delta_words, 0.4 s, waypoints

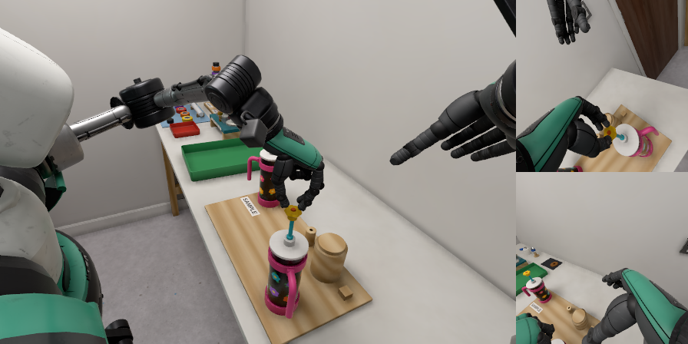R 230 162 339, -33 82 47, 82 0 58, 96, tips 15 -12 123, 21 106 124, 4 106 125, -13 107 122, -28 104 102. L 76 300 392, 0 100 2, -99 0 -11, 14, tips 15 -31 125, 24 -59 126, 6 -61 126, -10 -40 66, -21 -39 59. Camera 593, 2 53 85, 100 -4 0

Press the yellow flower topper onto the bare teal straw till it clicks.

L down 1 close 14t500491500i499508499m500508499r500500500l500500500
